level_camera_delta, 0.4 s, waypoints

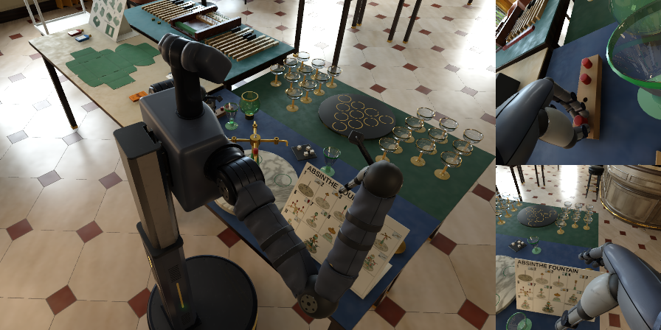R 300 672 635, -28 87 41, 84 0 55, 96, tips 15 -12 123, 21 106 124, 4 106 125, -13 107 122, -28 104 102. L -177 1156 1573, 0 100 0, -28 0 -96, 10, tips 15 -31 124, 24 -53 126, 6 -60 126, -10 -40 66, -21 -39 60. Base. Camera 1193, 1 70 72, 100 -2 0

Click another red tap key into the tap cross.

R500500500t500500500i500500500m500500500r500500500l500500500 L500496500500500500490t500487497i499503498m500506498r500500495l501500495 B500500500
